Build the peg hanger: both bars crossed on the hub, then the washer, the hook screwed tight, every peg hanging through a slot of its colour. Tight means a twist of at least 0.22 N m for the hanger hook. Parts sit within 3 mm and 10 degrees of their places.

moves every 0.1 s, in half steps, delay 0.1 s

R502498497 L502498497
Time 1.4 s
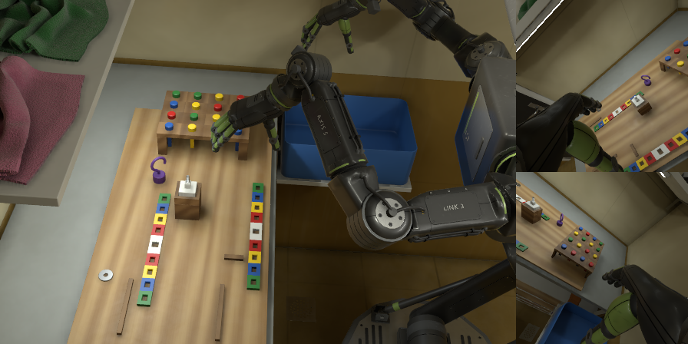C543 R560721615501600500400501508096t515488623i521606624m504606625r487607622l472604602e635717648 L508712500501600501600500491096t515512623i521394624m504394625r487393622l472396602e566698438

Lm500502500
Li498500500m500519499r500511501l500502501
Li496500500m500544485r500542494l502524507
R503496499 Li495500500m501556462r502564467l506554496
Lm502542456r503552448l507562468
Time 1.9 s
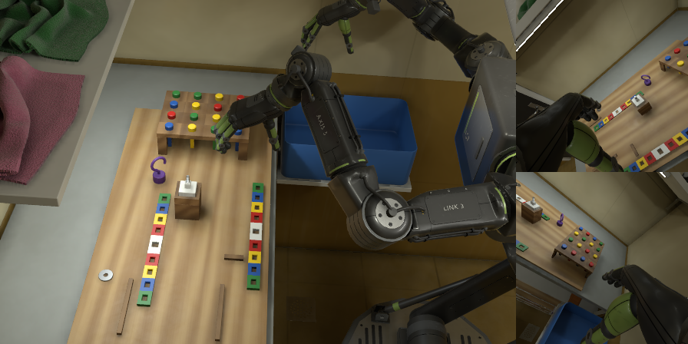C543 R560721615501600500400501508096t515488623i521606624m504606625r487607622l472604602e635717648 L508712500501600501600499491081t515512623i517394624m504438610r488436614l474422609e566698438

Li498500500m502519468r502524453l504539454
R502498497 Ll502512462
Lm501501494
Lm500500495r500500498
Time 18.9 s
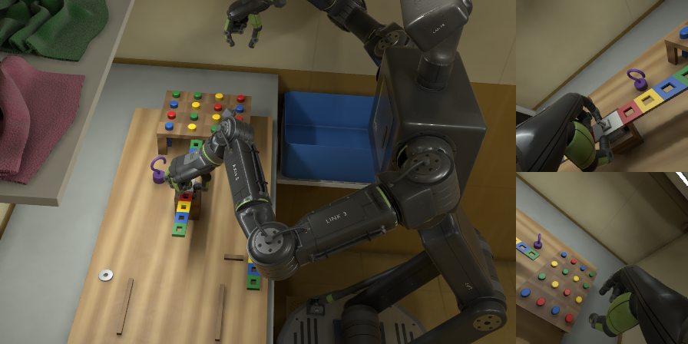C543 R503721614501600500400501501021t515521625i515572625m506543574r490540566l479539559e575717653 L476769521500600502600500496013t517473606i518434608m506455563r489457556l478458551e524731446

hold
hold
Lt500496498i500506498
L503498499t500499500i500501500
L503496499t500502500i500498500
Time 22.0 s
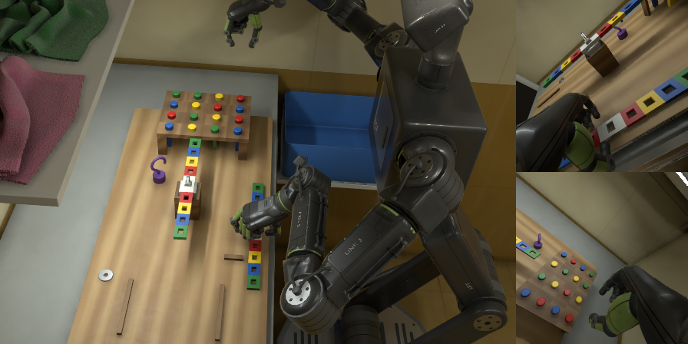C543 R503721614501600500400501501021t515521625i515572625m506543574r490540566l479539559e575717653 L518787505498600500600502497026t516481606i517425607m506456574r490460566l478461560e541744427

L503508499
L501508498
L501508498
L501508498
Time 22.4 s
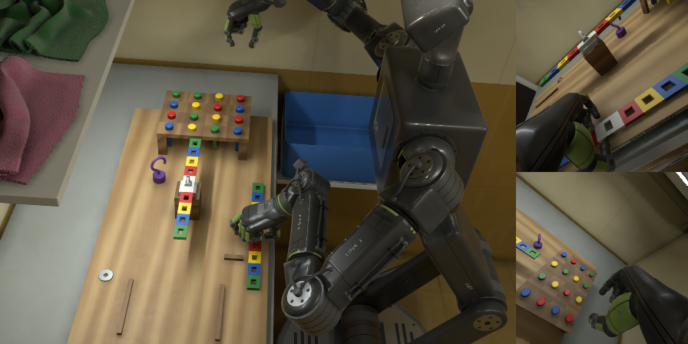C543 R503721614501600500400501501021t515521625i515572625m506543574r490540566l479539559e575717653 L518789505498600500600502497026t516481606i517425607m506456574r490460566l478461560e542745427

L503508499
L501498498t501500500
hold
hold
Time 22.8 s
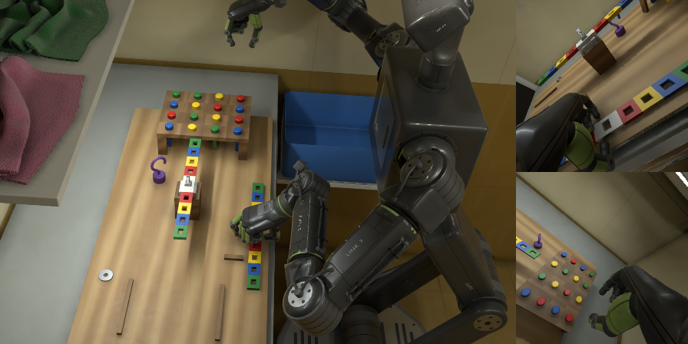C543 R504721614501600500400501501021t515521625i515572625m506543574r490540566l479539559e575717653 L518790505498600500600502496025t516481606i517425607m506456574r490460566l478461560e542746427

hold
L504498498
hold
Lt500496500i500505500
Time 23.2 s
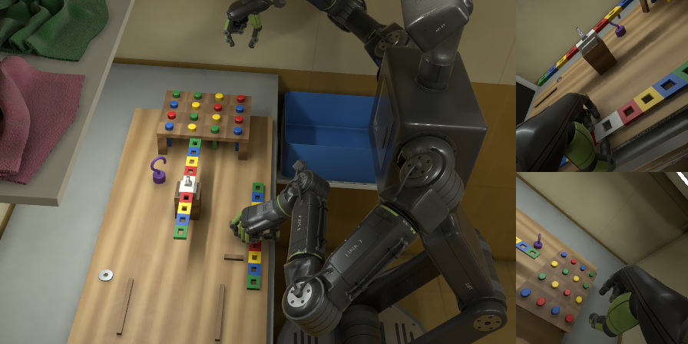C543 R503721614501600500400501501021t515521625i515572625m506543574r490540566l479539559e575717653 L518790505498600500600502496025t516481606i517425607m506456574r490460566l478461560e542746427

L501502498
L501504498i500505500
Li501505500
Li501505500
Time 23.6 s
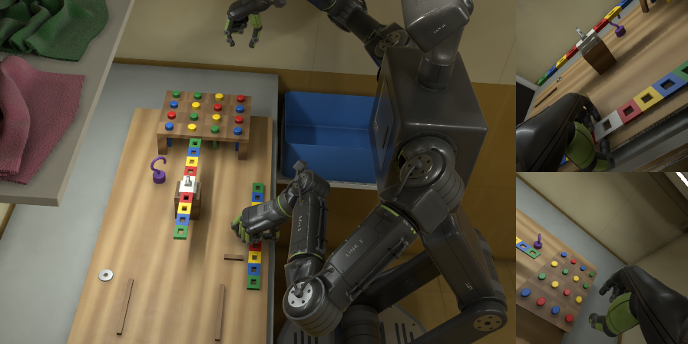C543 R504721614501600500400501501021t515521625i515572625m506543574r490540566l479539559e575717653 L518790505498600500600502496020t516478606i517430607m506456574r490460566l478461560e542746427

L499502497500500500500t501498501i501505500
Lt501496501i500505500
Lt501496501i500505501
Lt501495500i499500500
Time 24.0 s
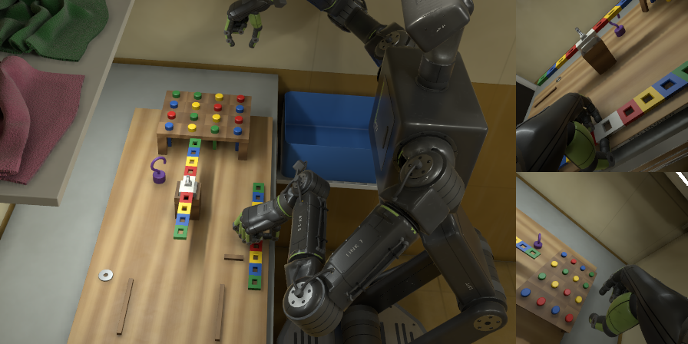C543 R503721614501600500400501501021t515521625i515572625m506543574r490540566l479539559e575717653 L518790505498600500600502496015t516477606i518436608m506456574r490460566l478461560e542746427

Lt501497499i501503498m500500499r500500499l501500499
Lt500494498i501506497m500500497r500500497l501500497
Lt501492497i502511495
Lm500500497r500500497
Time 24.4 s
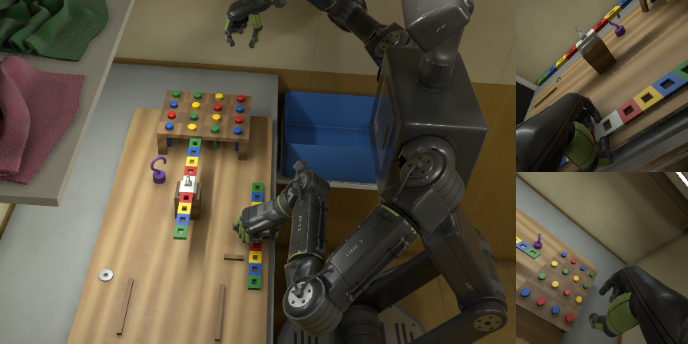C543 R504721614501600500400501501021t515521625i515572625m506543574r490540566l479539559e575717653 L518790505498600500600502496013t517474606i518435608m506456572r490460565l479461558e542746427

Lt501491497i502512495m500500497r500500497l501499497
L501502498m500500497
L502488497m500500497r500500497
L502474497m500500497r500500497l500500498
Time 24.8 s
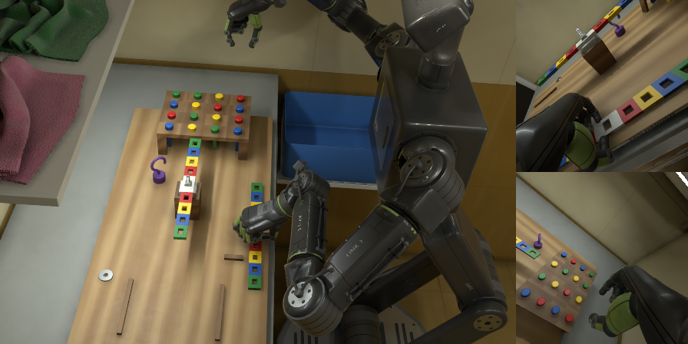C543 R503721614501600500400501501021t515521625i515572625m506543574r490540566l479539559e575717653 L518790505498600500600502496013t517474607i517435608m506456569r490460561l479460555e542746427

L500458496
L502448497m500500497r500499497l500500498
L497444498
L490442501500502500500e475472507
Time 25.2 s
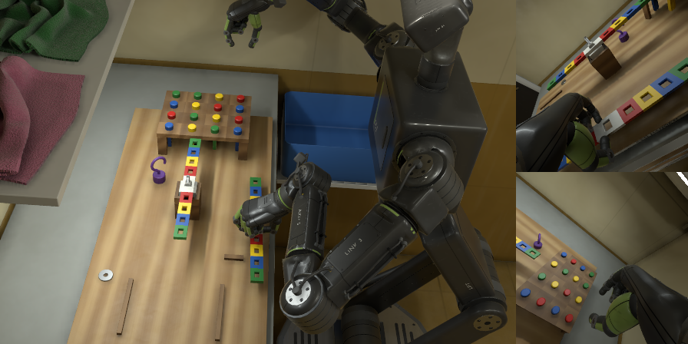C543 R503721614501600500400501501021t515521625i515572625m506543574r490540566l479539559e575717653 L518782504498600500600502496013t518474607i517435608m506456566r490460559l479460553e540743427

L481442505500508500500t499491495m500499498r500499498l500499499e474464501
L472446509500516500500
L464456511501526498500
L459466511501534498500r499498499l500499499
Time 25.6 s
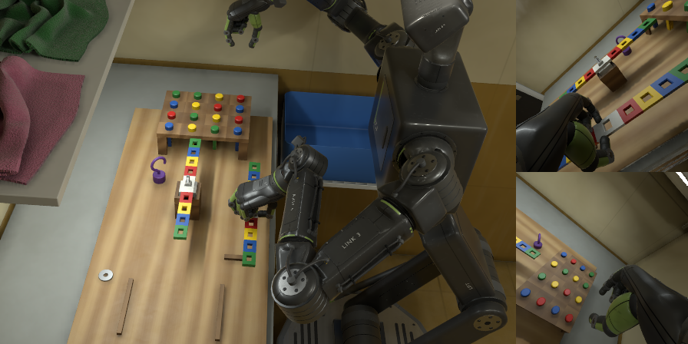C543 R503721614501600500400501501021t515521625i515572625m506543574r490540566l479539559e575717653 L513770506498600500600502490013t517474607i517435608m506455563r490458557l478459552e535737428

L454474515501536498500
L448476518501538498500
L445478519500538500500
L445478519502536501500
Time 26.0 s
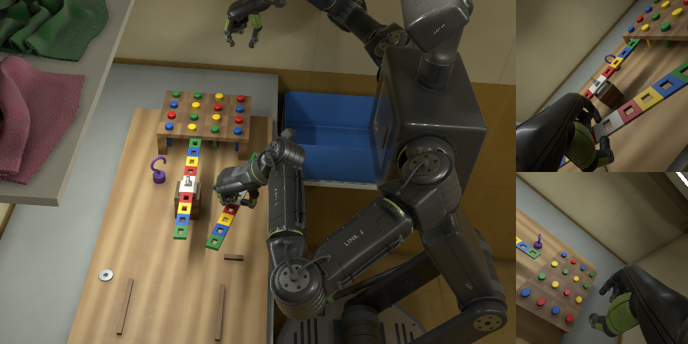C543 R503721614501600500400501501021t515521625i515572625m506543574r490540566l479539559e575717653 L503764510500600501593500464013t517473607i517435608m506455563r490457556l478458551e534730425

L453482517503536499500
L460484514501538498500
L464484511501538498500
L465484512502538501500
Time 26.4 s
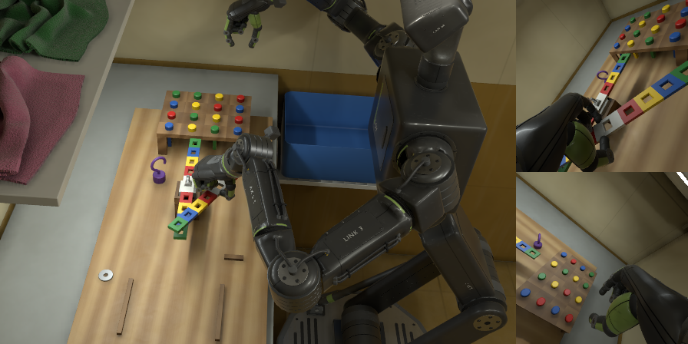C543 R503721614501600500400501501021t515521625i515572625m506543574r490540566l479539559e575717653 L492761514501600501580500440013t517473607i517435608m506455563r490457556l478458551e532726426

L468488512502538501500
L468488512501538498500
L466486511501538498500
L465484512501538498500
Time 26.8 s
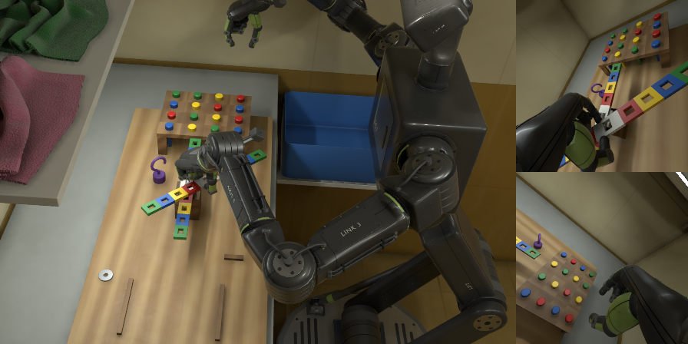C543 R503721614501600500400501501021t515521625i515572625m506543574r490540566l479539559e575717653 L484758516502600502560500420013t517473607i517435608m506455563r490457556l478458551e529723429

L466486511500536500500
L468488512502536501500
L472488512503538499500
L478490510501538498500
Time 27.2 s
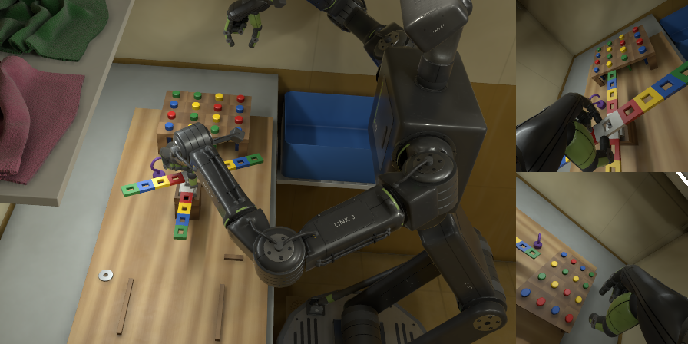C543 R503721614501600500400501501021t515521625i515572625m506543574r490540566l479539559e575717653 L475755519503600502536501407013t517473607i517435608m506455563r490457556l478458551e525722436

L488500514500538500500
L497508517500538500500
L504512516500530500500
L507510511500522500500
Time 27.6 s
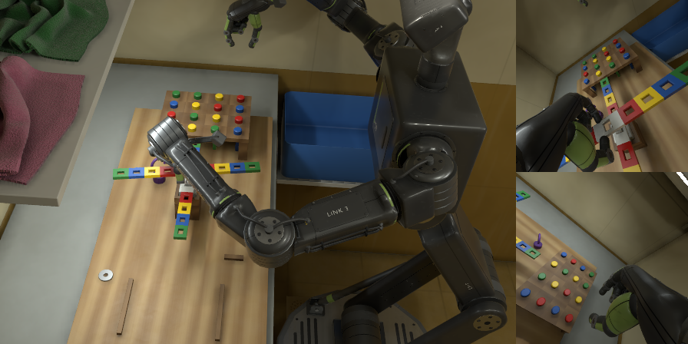C543 R503721614501600500400501501021t515521625i515572625m506543574r490540566l479539559e575717653 L472756523505600502506501400013t517473607i517435608m506455563r490457556l478458551e520721448

L507506504500512500500
L505500499
hold
hold
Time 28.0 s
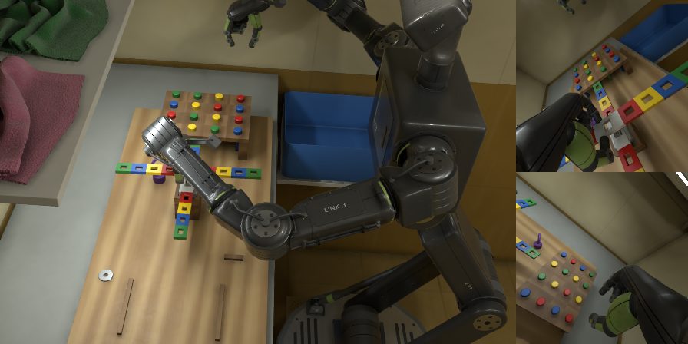C543 R503721614501600500400501501021t515521625i515572625m506543574r490540566l479539559e575717653 L473757525505600501498501400013t517473607i517435608m506455563r490457556l478458551e520722450

L502508497501500503500e499498497
L500518496501502505500
L500522496500502504500
L502524497
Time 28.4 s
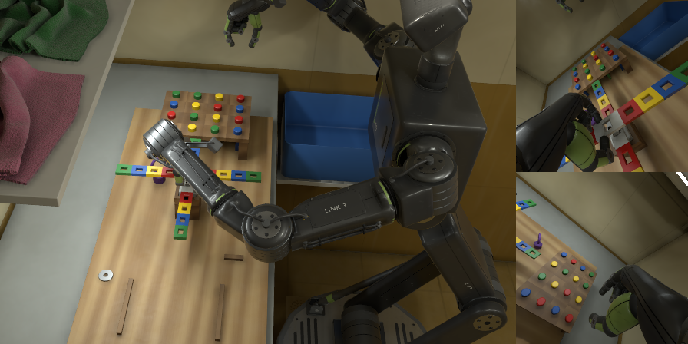C543 R503721614501600500400501501021t515521625i515572625m506543574r490540566l479539559e575717653 L472760524503600502498502400013t517473607i517435608m506455563r490457556l478458551e520722449

L503514499
hold
hold
hold
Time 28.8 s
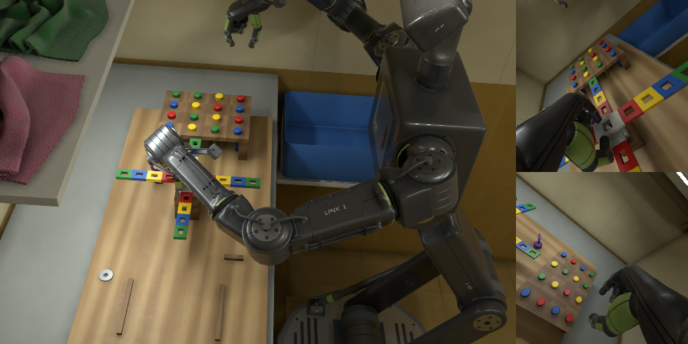C543 R503721614501600500400501501021t515521625i515572625m506543574r490540566l479539559e575717653 L472763524503600501497501400013t517473607i517435608m506455563r490457556l478458551e521724449

L502500497
L502504497
L502508497
L501510498t498491495
L503510499
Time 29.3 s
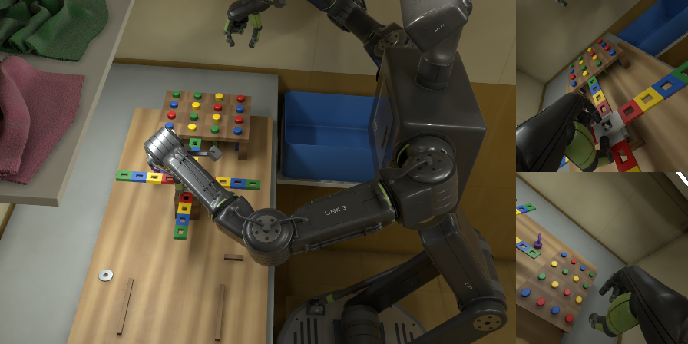C543 R503721614501600500400501501021t515521625i515572625m506543574r490540566l479539559e575717653 L472765524502600501497501400013t517473607i517435608m506455563r490457556l478458551e521725449

L503508499
L504506498
hold
L502498497
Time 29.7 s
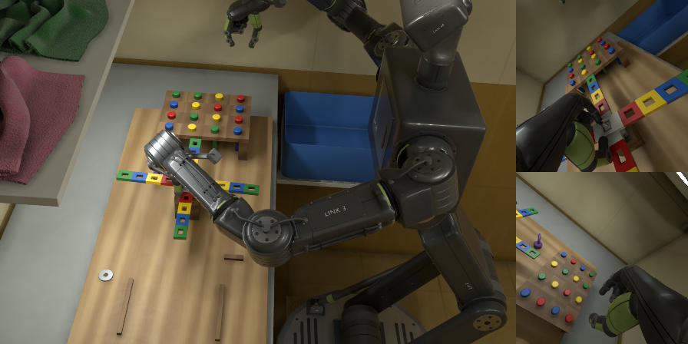C543 R503721614501600500400501501021t515521625i515572625m506543574r490540566l479539559e575717653 L472766524502600501497501400013t515473607i517435609m506455563r490457556l478458551e521725449

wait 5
L504496498t501494497i502509496
Lt500498499i500503499
L504494498t500501500i500499500
L504492498t499504501i499497500
